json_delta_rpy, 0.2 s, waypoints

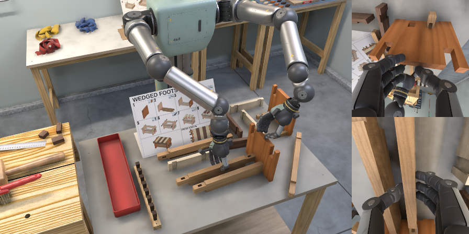R 643 -41 903, 9 4 -99, -99 -6 -10, 16, tips 0 -18 143, 23 17 146, 0 16 146, -23 15 146. L 662 149 1057, -15 -48 -87, 99 -5 -15, 18, tips 0 18 145, 23 -18 147, 0 -18 147, -23 -18 147. Base. Camera 1476 -503 1995, -72 23 -65, 33 94 -3

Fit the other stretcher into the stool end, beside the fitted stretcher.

{"right": {"position": {"x": -0.3, "y": 6.1, "z": 0.1}, "rotation": {"roll": -0.1, "pitch": 0.0, "yaw": 0.0}, "grip": 0.01, "thumb": {"thumb_x": 0.0, "thumb_y": 24.4, "thumb_z": -11.3}, "index": {"index_x": 0.0, "index_y": -16.3, "index_z": -6.9}, "middle": {"middle_x": 0.0, "middle_y": -17.2, "middle_z": -7.0}, "ring": {"ring_x": 0.0, "ring_y": -17.7, "ring_z": -7.8}}, "left": {"position": {"x": -2.9, "y": 0.4, "z": -10.0}, "rotation": {"roll": 0.4, "pitch": 1.1, "yaw": 0.1}, "grip": 0.22, "thumb": {"thumb_x": 0.0, "thumb_y": 8.5, "thumb_z": 3.3}, "index": {"index_x": 0.0, "index_y": 0.0, "index_z": 0.1}, "middle": {"middle_x": 0.0, "middle_y": 0.0, "middle_z": 0.1}, "ring": {"ring_x": 0.0, "ring_y": 0.1, "ring_z": 0.0}}, "base": {"forward": 0.0, "left": -0.1, "turn_left": 0.0}}
